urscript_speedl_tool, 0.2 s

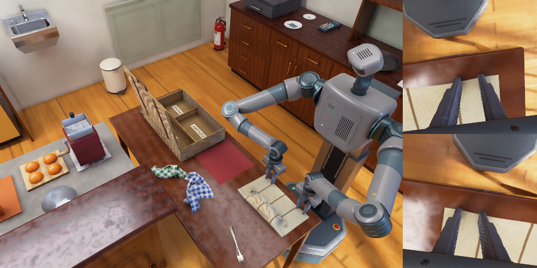R 373 1390 995, -1 100 0, 58 0 -82, 31. L 506 1390 803, -1 100 0, 57 0 -82, 31. Base. Camera 1403, -1 71 70, 100 1 0

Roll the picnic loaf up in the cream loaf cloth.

speedl(in_tool([-0.005, 0.015, -0.005, 0.00, 0.00, 0.00]), a=5) # right
rq_move(206) # right
speedl(in_tool([0.000, -0.014, 0.000, 0.00, 0.00, 0.00]), a=5) # left
rq_move(205) # left
set_base([0.000, 0.000, 0.00])
